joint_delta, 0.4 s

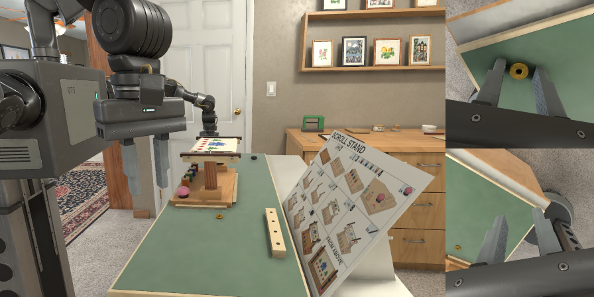R joints 146 56 -130 125 -81 28 25, 400 -399 265, 0 0 -100, -81 -59 0, 31. L joints 100 62 -127 64 -67 16 -33, 489 642 31, -1 0 -100, 79 -61 0, 34. Torso joints 711. Base. Camera 490 -741 399, 5 97 -24, 100 -6 -1

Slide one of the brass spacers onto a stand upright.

R499500500500500500500500 L496500501499504500501466 B500500500
